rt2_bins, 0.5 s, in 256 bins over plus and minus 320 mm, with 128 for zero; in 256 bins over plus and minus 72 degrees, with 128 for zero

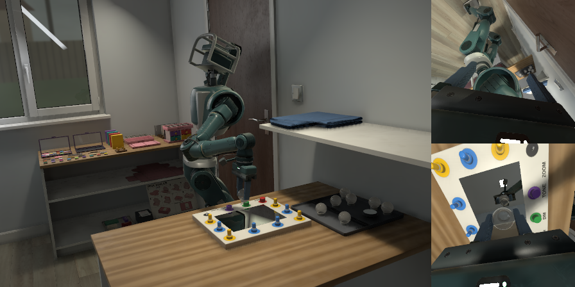R 20 -664 113, -9 -3 -100, -28 96 0, 43. L 101 362 417, 14 -57 -81, 84 -37 40, 110. Base. Camera -270 -2020 618, 14 97 -21, 99 -15 -6

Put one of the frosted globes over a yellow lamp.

0 88 125 126 123 145 128 186 128 128 128 128 128 128 0 128 128 128
